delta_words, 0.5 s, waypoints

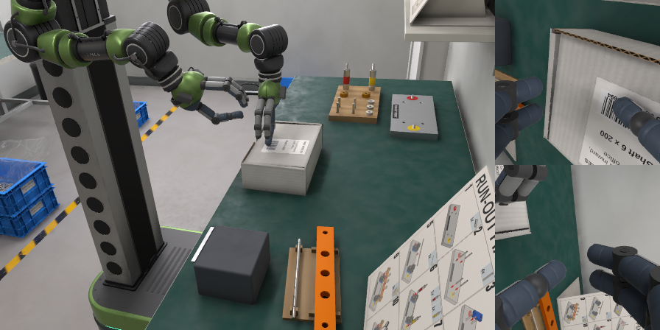R -45 382 899, 93 37 -8, 36 -93 -12, 17, tips 0 -18 145, 12 16 147, -12 17 147. L 12 505 988, -14 75 -65, 18 67 72, 55, tips 0 37 145, 12 -35 146, -12 -35 146. Base. Camera 1417, -3 51 86, 100 7 0

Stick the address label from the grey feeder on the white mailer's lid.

R right 0 tipaway 0 open 1t500500500i500500500m500500500 L right 43 down 4 away 9 tipleft 1 open 11t500511501i500499500m500500500 B500500500
